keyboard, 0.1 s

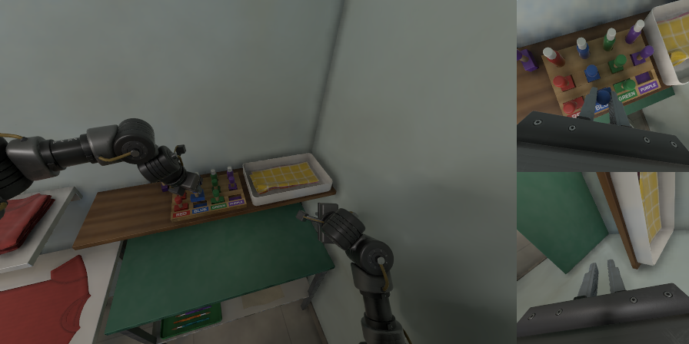R 206 562 399, 4 74 67, 4 -67 74, 18. L -218 495 472, 14 89 44, 95 0 -30, 22. Base. Head 0 41. Camera 1647, 0 66 75, 100 0 0

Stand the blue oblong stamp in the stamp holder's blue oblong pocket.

L> d1 f6 w1 x6
